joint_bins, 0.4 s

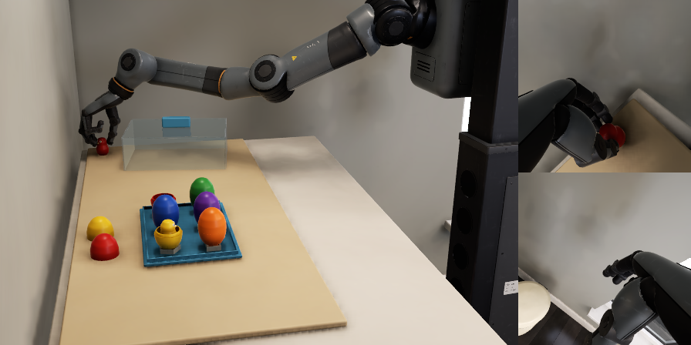R joints 4 0 -18 144 -11 -111 12, 428 -183 991, 0 0 -100, 100 0 0, 96, tips 17 -13 122, 29 106 123, 6 107 125, -18 107 121. L joints 19 54 27 45 12 -62 37, 406 846 873, -1 0 -100, -23 -97 0, 22, tips 17 -27 124, 25 -67 124, 6 -64 125, -13 -40 66. Torso joints 651. Base. Camera -1302 902 1386, 91 -25 -34, -27 -96 -1

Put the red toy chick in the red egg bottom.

128 128 128 128 128 128 128 255 128 128 128 128 128 128 128 128 128 128 128 128 128 128 128 129 128 127 128 15 128 126 127 128 130 128 128 130 127 128 128 125 128 128 128 128
